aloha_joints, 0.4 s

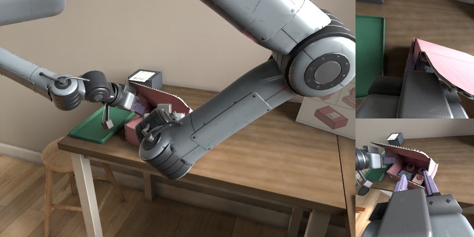R joints 50 38 -137 111 71 -31 42, 367 -89 893, 80 47 -38, 51 -86 2, 46. L joints 18 31 -79 98 43 -52 45, 462 104 829, 77 -3 -64, 1 -100 6, 7. Torso joints 678. Base. Camera -210 -527 1289, 72 51 -48, 57 -82 -1
[0.319, 0.544, -1.376, 1.711, 0.756, -0.902, 0.792, 0.08, 0.867, 0.670, -2.393, 1.944, 1.243, -0.546, 0.726, 0.49, 0.678, 0.000, 0.000, 0.000]

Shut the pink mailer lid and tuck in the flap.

[0.319, 0.544, -1.375, 1.712, 0.756, -0.903, 0.794, 0.08, 0.907, 0.850, -2.178, 2.039, 0.769, -0.327, 0.306, 0.49, 0.677, 0.000, 0.000, 0.000]
